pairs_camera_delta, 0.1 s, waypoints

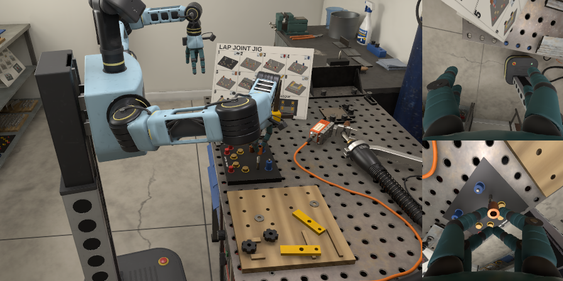R 146 11 1229, -9 80 59, -66 40 -64, 15, tips 18 -14 131, 19 17 131, -19 7 127, -19 -6 127. L -68 -320 1598, 1 85 53, 27 50 -82, 112, tips 19 66 131, 19 -66 131, -19 -66 131, -19 66 131. Base. Camera 777, -1 -85 -53

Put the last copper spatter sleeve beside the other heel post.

R: position x=-4 y=+5 z=+13 rotation rx=+0.4 ry=-1.5 rz=-0.9 grip=-14 thumb thumb_x=+0 thumb_y=+10 thumb_z=-4 index index_x=+0 index_y=-15 index_z=-6 middle middle_x=+0 middle_y=-5 middle_z=-2 ring ring_x=+0 ring_y=+5 ring_z=-2 | L: position x=+0 y=+0 z=+0 rotation rx=+0.0 ry=+0.0 rz=-0.1 | base forward=+0 left=+0 turn_left=+0.0
